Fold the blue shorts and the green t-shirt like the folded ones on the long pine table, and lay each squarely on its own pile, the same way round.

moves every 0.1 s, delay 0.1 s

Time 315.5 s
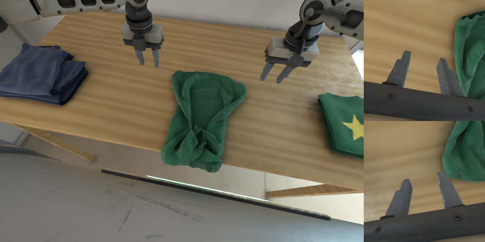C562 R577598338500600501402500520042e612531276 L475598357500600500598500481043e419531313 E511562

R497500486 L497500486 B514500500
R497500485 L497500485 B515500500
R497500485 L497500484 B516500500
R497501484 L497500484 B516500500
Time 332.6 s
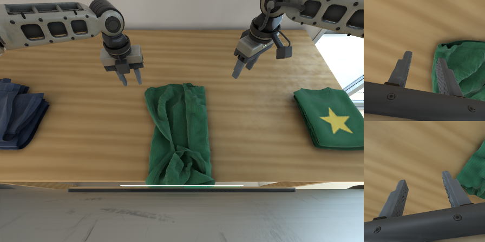C562 R556597345498600503423500437060e605532293 L461607343500600500599500515040e408534297 E500562

R533503497498484498500 L520506502501499500500
R521502498498490499500 L512504502
hold
R500500500 L500500500
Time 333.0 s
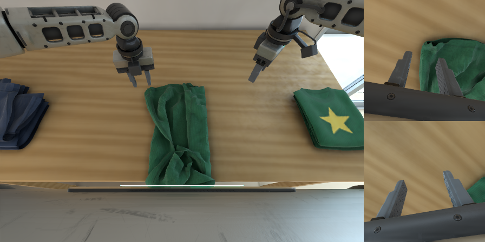C562 R567598344499600500436499424060e611532288 L468609344500600500599500516040e413536300 E500562

hold
L500502500
L500510501
L501520501
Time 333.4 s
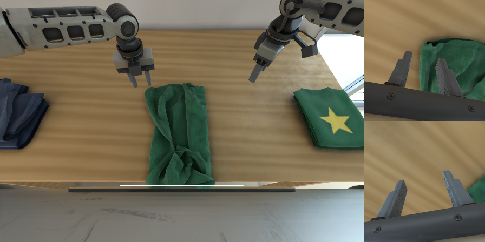C562 R567598344500600500435500424060e611532288 L468610344500600500599500516040e413537300 E500562

L501525501
L501525501
L501525501e507508501
L500523501e507508501
